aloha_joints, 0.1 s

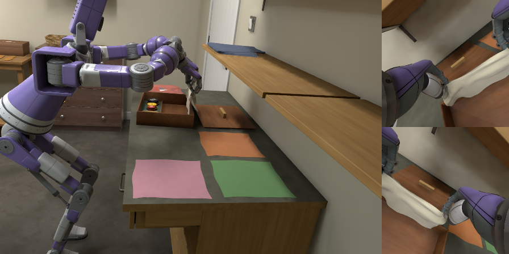R joints 123 10 -73 77 51 -92 64, 638 35 168, 0 0 -100, 100 -5 0, 0, tips 14 53 119, 23 58 125, 3 56 124, -12 52 122. L joints 122 47 -72 89 66 -78 37, 647 223 168, 0 0 -100, -100 5 0, 0, tips 13 -51 120, 22 -56 125, 2 -56 125, -12 -51 122. Torso joints 315. Base. Camera 436 -1433 585, 13 92 -38, 99 -11 9
[2.125, 0.823, -1.250, 1.552, 1.147, -1.353, 0.654, 0.00, 0.013, -0.051, 0.120, 0.022, -0.056, 0.125, 0.002, -0.056, 0.125, -0.012, -0.051, 0.122, 2.149, 0.169, -1.275, 1.351, 0.891, -1.600, 1.122, 0.00, 0.014, 0.053, 0.119, 0.023, 0.058, 0.125, 0.003, 0.056, 0.124, -0.012, 0.052, 0.122, 0.315, 0.000, 0.000, 0.000]

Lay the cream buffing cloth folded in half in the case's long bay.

[2.088, 0.833, -1.255, 1.571, 1.119, -1.322, 0.670, 0.00, 0.021, -0.079, 0.101, 0.020, -0.033, 0.114, 0.004, -0.043, 0.119, -0.012, -0.051, 0.122, 2.112, 0.180, -1.288, 1.371, 0.862, -1.577, 1.140, 0.00, 0.021, 0.078, 0.102, 0.020, 0.034, 0.114, 0.004, 0.045, 0.119, -0.012, 0.052, 0.122, 0.315, 0.000, 0.000, 0.000]
